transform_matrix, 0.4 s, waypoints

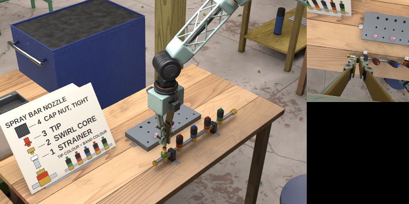R 893 321 139, 0 0 -100, -69 -72 0, 11. Base. Camera 890 1667 1248, 3 -82 -57, -100 -4 0
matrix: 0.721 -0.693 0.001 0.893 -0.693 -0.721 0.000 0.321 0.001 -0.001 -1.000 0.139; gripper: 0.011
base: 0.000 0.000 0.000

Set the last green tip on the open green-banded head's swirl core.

matrix: 0.720 -0.694 -0.001 0.893 -0.694 -0.720 0.000 0.321 -0.001 0.001 -1.000 0.133; gripper: 0.008
